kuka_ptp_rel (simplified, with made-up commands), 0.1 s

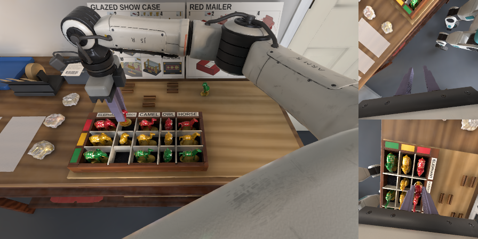R joints 84 7 -83 69 -98 94 -4, 518 -9 109, 0 0 -100, 91 -41 0, 23. L joints 81 83 -57 122 103 -112 159, 329 382 241, 0 0 -100, -88 -47 0, 32. Torso joints 338. Base. Head -25 53. Camera 137 -31 519, 55 -26 -80, -42 -91 0

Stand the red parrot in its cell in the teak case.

R: PTP_REL {A1 -0.10, A2 0.02, A3 -0.05, A4 0.03, A5 -0.06, A6 -0.10, A7 0.02}
R: GRIP(0.0)
L: PTP_REL {A1 0.02, A2 -0.05, A3 0.01, A4 0.00, A5 0.00, A6 -0.03, A7 0.05}
